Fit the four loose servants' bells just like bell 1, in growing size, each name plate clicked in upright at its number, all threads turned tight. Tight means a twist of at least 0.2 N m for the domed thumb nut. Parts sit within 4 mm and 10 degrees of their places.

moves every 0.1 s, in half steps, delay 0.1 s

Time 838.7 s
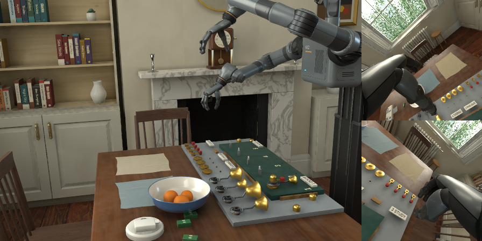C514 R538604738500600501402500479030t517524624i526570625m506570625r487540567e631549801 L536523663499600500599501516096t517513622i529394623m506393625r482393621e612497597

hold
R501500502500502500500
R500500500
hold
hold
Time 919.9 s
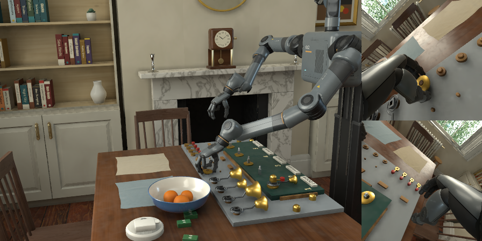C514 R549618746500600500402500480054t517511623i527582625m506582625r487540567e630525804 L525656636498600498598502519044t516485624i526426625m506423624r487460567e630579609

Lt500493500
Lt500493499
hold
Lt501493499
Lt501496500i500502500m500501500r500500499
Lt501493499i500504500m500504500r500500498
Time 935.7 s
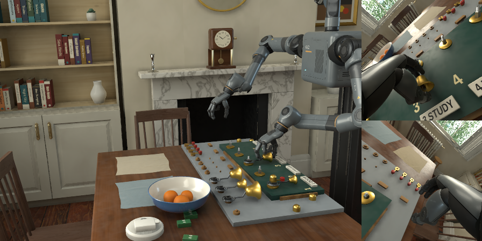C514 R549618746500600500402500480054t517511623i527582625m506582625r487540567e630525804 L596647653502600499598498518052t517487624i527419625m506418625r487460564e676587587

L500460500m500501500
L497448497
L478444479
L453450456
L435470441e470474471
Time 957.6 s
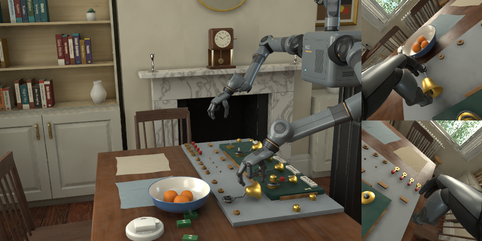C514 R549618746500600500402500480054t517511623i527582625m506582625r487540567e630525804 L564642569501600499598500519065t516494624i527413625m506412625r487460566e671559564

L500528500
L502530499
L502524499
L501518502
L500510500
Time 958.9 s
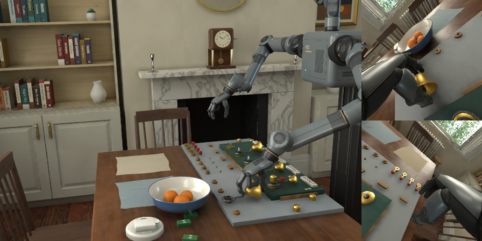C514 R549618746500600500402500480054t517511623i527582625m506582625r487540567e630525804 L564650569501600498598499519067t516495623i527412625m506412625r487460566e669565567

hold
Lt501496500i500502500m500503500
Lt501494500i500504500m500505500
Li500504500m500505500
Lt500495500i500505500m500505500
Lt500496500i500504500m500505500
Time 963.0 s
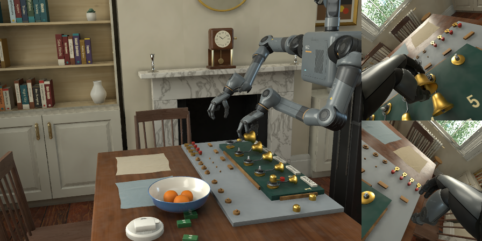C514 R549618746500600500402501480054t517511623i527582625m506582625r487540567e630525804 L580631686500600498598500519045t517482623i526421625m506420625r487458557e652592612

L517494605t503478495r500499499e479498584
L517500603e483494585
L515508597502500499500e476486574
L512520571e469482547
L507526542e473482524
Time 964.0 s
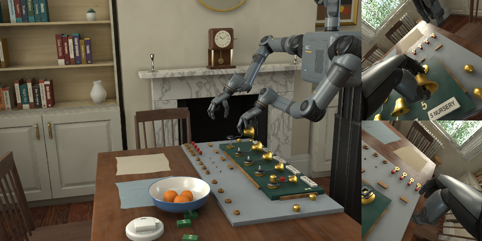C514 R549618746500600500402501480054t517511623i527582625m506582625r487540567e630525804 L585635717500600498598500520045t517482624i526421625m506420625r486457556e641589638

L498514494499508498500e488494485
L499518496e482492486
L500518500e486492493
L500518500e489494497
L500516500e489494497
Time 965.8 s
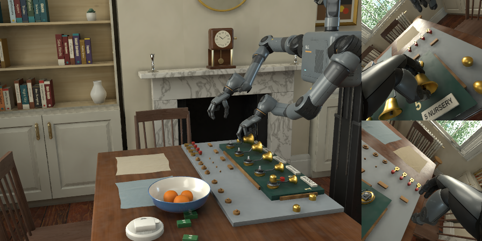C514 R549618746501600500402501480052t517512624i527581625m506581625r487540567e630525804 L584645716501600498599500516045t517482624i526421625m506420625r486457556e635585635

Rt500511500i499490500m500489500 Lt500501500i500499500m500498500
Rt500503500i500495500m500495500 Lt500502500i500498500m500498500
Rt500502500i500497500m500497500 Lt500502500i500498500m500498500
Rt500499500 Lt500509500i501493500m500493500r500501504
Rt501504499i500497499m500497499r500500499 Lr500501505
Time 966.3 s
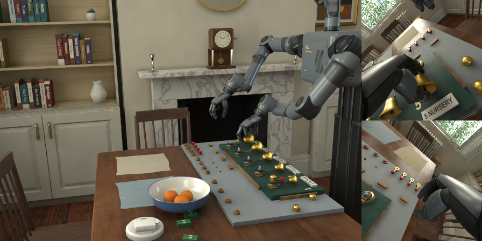C514 R549618746500600500402500480027t517524624i525567625m506568625r487540567e630525804 L584645716501600498599500516051t517485624i527418625m506417625r486457556e635585635

Rt501500500i500499500m500499500r500500501 Li500496500m500496500r500501505
Rt500504500i500498500m500498500r500500499 Li500501500m500501500r500501505
R489508499t500501500i500501500m500501500r500500501 L500492500r500501505
R466524496t500503500i500499500m500499500r500500499 L500480500r500501504
R442540492t499500500i500501500m500501500r500500501 L498466501
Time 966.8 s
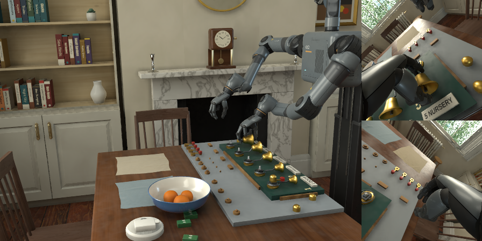C514 R548619746500600500402500480022t517527623i525565624m506565624r487540566e629526804 L584644716501600498599500516063t517493624i527413625m506413625r487459564e635585635

R423552489 L498450501r500500501
R414560487t500499500e439558456 L499444480r500500501
R412564486 L500446446
R414562487 L501456417e500498421
R418564488 L503474400e509496407
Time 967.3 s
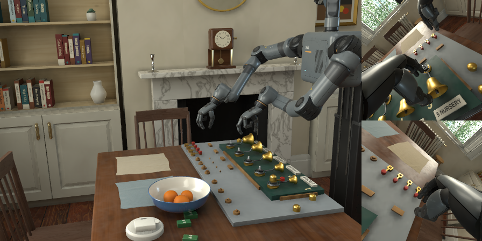C514 R528634743501600500402501480022t517527623i525566624m506566624r487540567e615541794 L584631712501600498599500516063t517493624i527414625m506413625r487460567e634585629

R431558489 L503486394e519496400
R453548494 L503492392500498500500e526492400
R473532499 L503494392e532486403
R490514501 L503494394e537478405
L505494393498500501500e540472409
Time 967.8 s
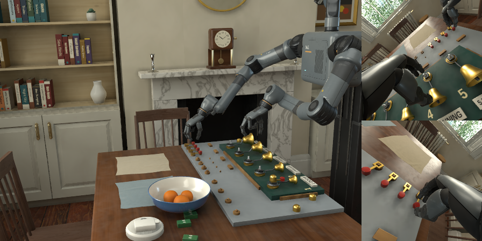C514 R512648741501600500402501480023t517527623i525566624m506566624r487540567e604552779 L585627683501600499599499517063t517493624i527414625m506413625r487460567e640583602

L505494391e545464410
L503494392e548458413
L501494394e551450418
L501494394500498500500e553444426
L503494394e556436430
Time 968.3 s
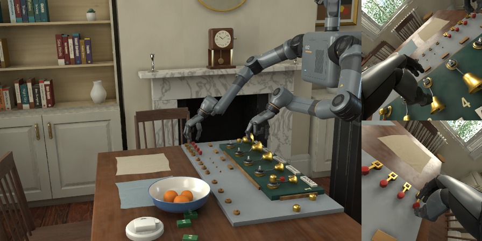C514 R512648741501600500402501480023t517527623i525566624m506566624r487540567e604552779 L586625653501600498599500517063t517493624i527414625m506413625r487460567e653572577

L503494394e556430436
L503494394e554424445
L503494392e554420453
L503494392e550416462
L503494394499498502500e548414469
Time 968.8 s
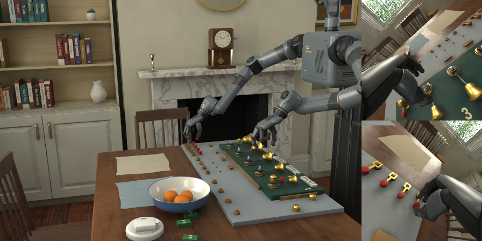C514 R512648741500600500402500480023t517527623i525566624m506566624r487540567e604552779 L587623623501600499598499518063t517493624i527414625m506413625r487460567e668552561

L503494394
L503494394
L501494394
L501494394
L503494392
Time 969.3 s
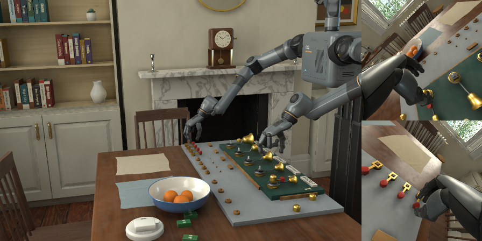C514 R512648741500600500402500480023t517527623i525566624m506566624r487540567e604552779 L588622594500600498598500519063t517493624i527414625m506413625r487460567e679530555

L503494392
L501494394500498500500
L501494394
L504494396
L503494410
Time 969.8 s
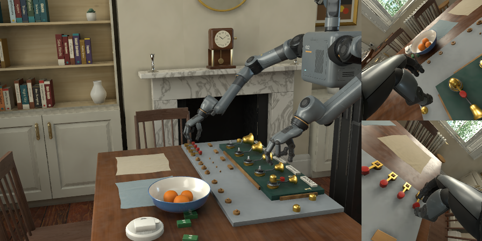C514 R512648741500600500402500480023t517527623i525566624m506566624r487540567e604552779 L589620564500600498598500519063t517493624i527414625m506413625r487460567e683517556

L501496432
L500498459
L500498484
hold
hold
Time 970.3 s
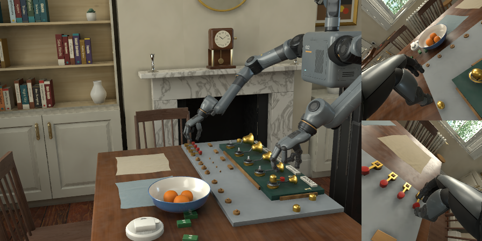C514 R512648741500600500402500480023t517527623i525566624m506566624r487540567e604552779 L590619548501600499598500519063t517493624i527414625m506413625r487460567e683515557

hold
R500512500
R500524500
R502526499
R501518502
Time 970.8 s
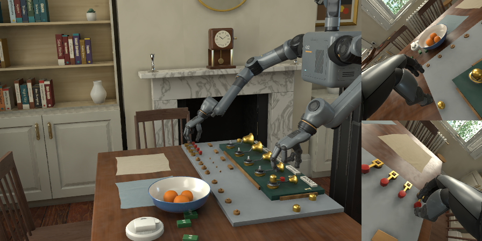C514 R512651741500600500402500480023t517527623i525566624m506566624r487540567e604554777 L590619548501600498598500519063t517493624i527414625m506413625r487460567e683515557

R501508502501500502500
hold
hold
hold
Rt500502500i500498500m500497500
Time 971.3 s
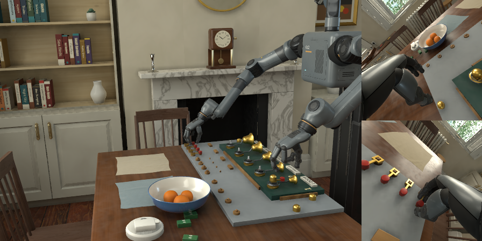C514 R512653741500600500402500480023t517527623i525566624m506566624r487540567e605556776 L590619548501600498598500519063t517493624i527414625m506413625r487460567e683515557

Rt500505500i500496500m500495500
Ri500496500
Rt500504500i500496500m500495500
Rt500504500i500495500m500495500
Rt500499500m500498500
Rt500501500i500499500
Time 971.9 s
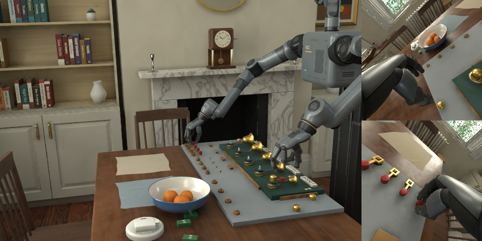C514 R512653741500600500402500480013t517532624i525561625m506561625r487540567e605556776 L590619548501600498598500519063t517493624i527414625m506413625r487460567e683515557

Rt500505498i500499499m500498498r500500499
Rt501510498i500497499m500496498r500500497
Rt501511497i500496498m500495498
R500498500r500500497
R500488500t500508498i500495499r500500497
R502476499t500506498i500496499r500500497
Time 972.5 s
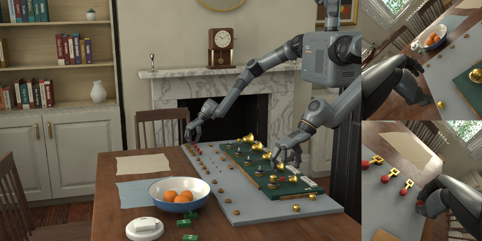C514 R512653741500600500402500480010t517533623i525561624m506560625r487540564e605556776 L590619549501600498598500519063t517493624i527414625m506413625r487460567e683515557

R515466494r500500497
R533464485r500500497
R561466474500502500500i500497499
R584468464t501508498r500501497
R592472457t501509498i500496499e538486542
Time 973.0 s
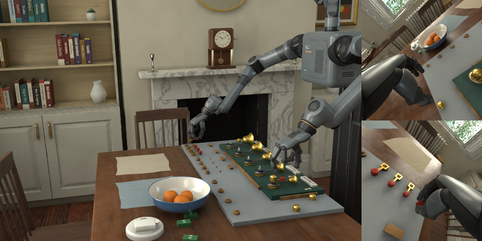C514 R519645738499600501402500480011t517532623i525560624m506560625r487540560e609552785 L590619548501600498598500519063t517493624i527414625m506413625r487460567e683515557

R592478457t501510497m500495498e531486533
R594482457r500501499e530490527
R594482457499502498500
R594484457r500501499
R595486459
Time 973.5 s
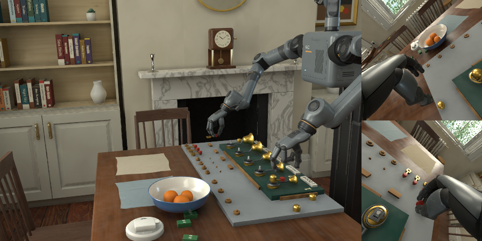C514 R545638726499600501402499481010t517533623i525560625m506560625r487542557e619549794 L590619548501600498598500519063t517493624i527414625m506413625r487460567e683515557

R593488459
R589494460e516510506
R566506468
R540512479
R522512490
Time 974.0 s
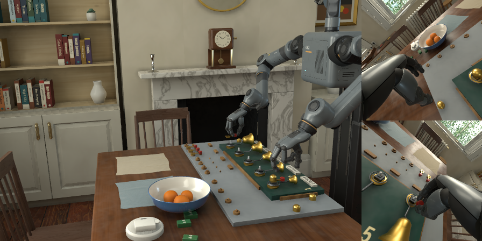C514 R568636716499600500402499482010t517533623i525560625m506560625r486542557e625552797 L590619548501600498598500519063t517493624i527414625m506413625r487460567e683515557

hold
hold
hold
R498506501500502500500
R496512501
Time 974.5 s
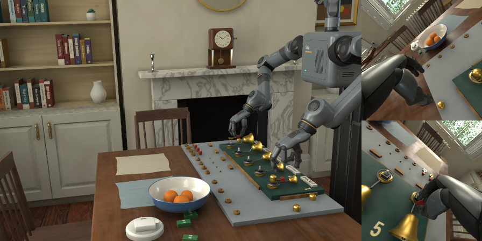C514 R571638714500600500402500482010t517533623i525560625m506560625r486542557e625554796 L590619548501600498598500519063t517493624i527414625m506413625r487460567e683515557

R498516501
R500516500
R500516500
R500514500
R500512500
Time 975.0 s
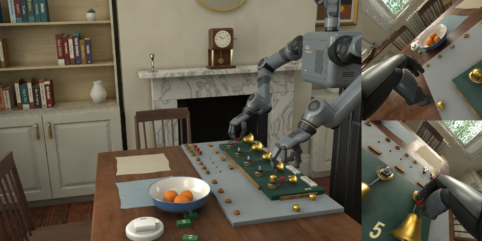C514 R571642715500600500402500482010t517533623i525560625m506560625r486542557e626556795 L590619549501600498598500519063t517493624i527414625m506413625r487460567e683515557

R500510500
R502506499
R502502501
R501502502
R499502502501500498500
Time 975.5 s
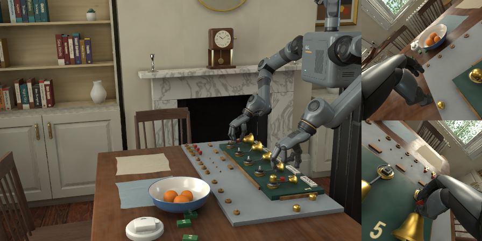C514 R571644714500600500402500482010t517534623i525561625m506560625r486542557e626558795 L590619548501600498598500519063t517493624i527414625m506413625r487460567e683515557

R498502501
R498502499501500498500t501507499
R499500498t501505499i500496499m500495498 L500500500
R501500498499500498500
R504502499499500496500t501507498m500496498
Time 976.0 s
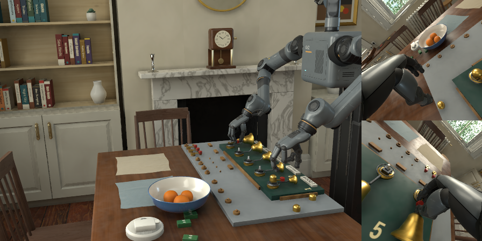C514 R571644714502600501402502482011t517533623i525560625m506560625r486542557e625558794 L590619548501600498598500519063t517493624i527414625m506413625r487460567e683515557

R502502501
R502500501501500498500
R501500502501500498500t501508498
Ri500495498m500495498
Rt501509497
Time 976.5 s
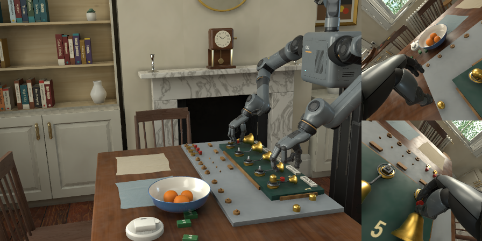C514 R571644714505600502402505482010t517533623i525560625m506560624r486542557e624557794 L590619548501600498598500519063t517493624i527414625m506413625r487460567e683515557

Rt501508498
Rt501507498i500496499
R500502500t500504499i500498499m500497499
Rt500502500i500499500m500499500
Rt500499500i500501500m500501500
Rt500499500i500501500m500501500
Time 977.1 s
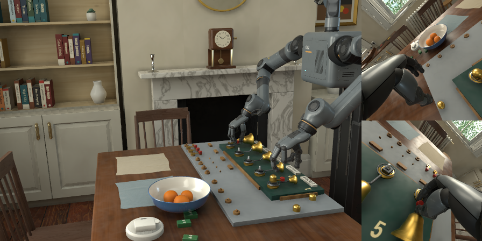C514 R571645714505600502402505482011t517532624i525561624m506560625r486542557e624557794 L590619548501600498598500519063t517493624i527414625m506413625r487460567e683515557

Rt500498500i500502500m500502500
Rt500497500i500503500m500503500
Rt500494500i500504500m500504500
Ri500504500m500504500
Rt500493500i500504500m500504500
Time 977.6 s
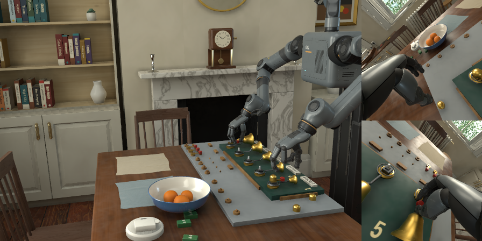C514 R570645714505600502402505482015t517532623i525564624m506564624r486542557e624557794 L590619548501600498598500519063t517493624i527414625m506413625r487460567e683515557

Rt500492500
R504498501t499491501
R504490501
R504478501t499490501m500502500
R502462501t499490501i500498500m500501500e494472510
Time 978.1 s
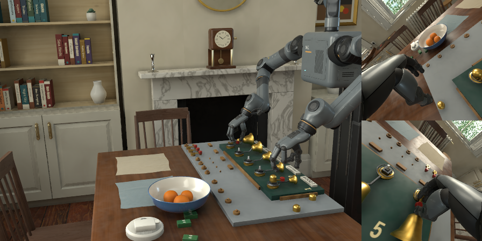C514 R570643714505600502402505482021t518530623i525567624m506567624r486542557e624557794 L590619548501600498598500519063t517493624i527414625m506413625r487460567e683515557

R492454502t499492501m500499500
R457468511t500498501r500499502
R420488519t500504500m500499500r500499505
R402504521499498502500t500506500i500501500r500499505
R400514522r500499506
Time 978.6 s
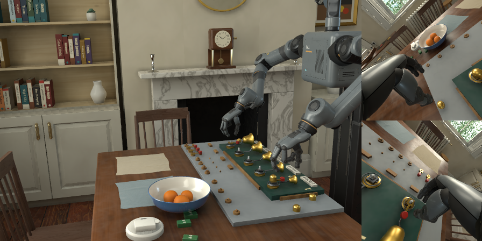C514 R559636717504600502402505482026t517524624i525565624m506566624r487541560e621551795 L590619548501600498598500519063t517493624i527414625m506413625r487460567e683515557

R403516523r500499505e469504475
R405516525499500504500r500499504e466504472
R407520522
R407524522r500500501
R409526522499498502500r500500501
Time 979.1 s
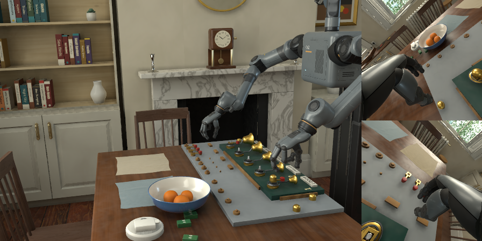C514 R532641723502600501402503481023t517527624i525567624m506566624r487540566e612552787 L590619548501600498598500519063t517493624i527414625m506413625r487460567e683515557

R416528520499498504500
R438528516
R461524510
R483514505
R496504501501500502500
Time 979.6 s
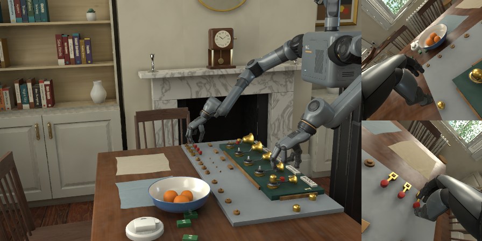C514 R515648728501600500402501480023t517527624i525567624m506566624r487540567e605557776 L590619548501600498598500519063t517493624i527414625m506413625r487460567e683515557

hold
hold
R501514502
R501526502
R500524500
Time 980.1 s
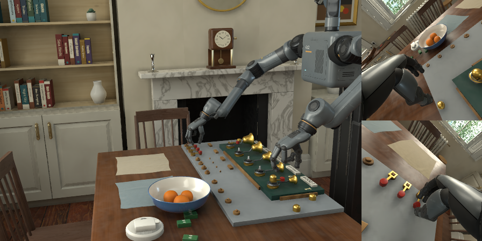C514 R515650728500600500402501480023t517527624i525567624m506566624r487540567e605558775 L590619548501600498598500519063t517493624i527414625m506413625r487460567e683515557

R500514500
R501508502
hold
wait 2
Rt500505500i500496500m500496500
hold
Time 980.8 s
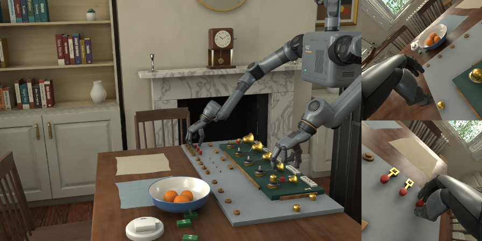C514 R514653728500600500402500480023t517527624i525567624m506566624r487540567e605560773 L590619548501600498598500519063t517493624i527414625m506413625r487460567e683515557

Rt500505500m500496500
Rt500505500i500496500m500495500
Ri500496500
Rt500499500i500496500m500501500
Rt500503499i500500499m500499499
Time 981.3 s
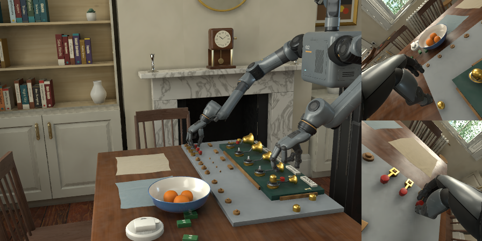C514 R515653728500600500402500480012t517532624i525562625m506561625r487540567e605560773 L590619548501600498598500519063t517493624i527414625m506413625r487460567e683515557

Rt501507498i500499499m500497499r500500499
Rt501511497i500497499m500495498r500500497
Rt501508498
R500492500r500500497
R500482500r500500497e496484509
